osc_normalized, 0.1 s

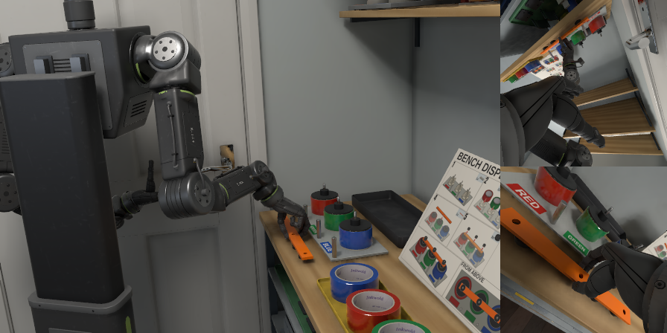R 283 -409 20, -3 -1 -100, 44 -90 0, 22, tips 13 22 104, 19 57 105, 6 57 105, -9 35 47, -18 35 42. L 251 -72 204, 28 -39 88, -1 91 41, 81, tips 13 10 103, 18 -89 104, 3 -90 105, -11 -90 102, -24 -88 86. Base. Camera -1088 -736 607, 92 29 -27, 28 -96 -7

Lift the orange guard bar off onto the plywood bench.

[0.000, 0.000, 0.000, 0.000, 0.000, 0.000, 0.81, -0.007, -0.082, 0.039, 0.010, 0.047, 0.019, 0.003, 0.040, 0.015, 0.000, 0.000, 0.000, 0.000, 0.000, 0.000, 0.000, 0.000, 0.000, 0.000, 0.000, 0.000, -1.00, 0.000, 0.000, 0.000, 0.000, 0.000, 0.000, 0.000, 0.000, 0.000, 0.000, 0.000, 0.000, 0.000, 0.000, 0.000, 0.000, 0.000, 0.000]
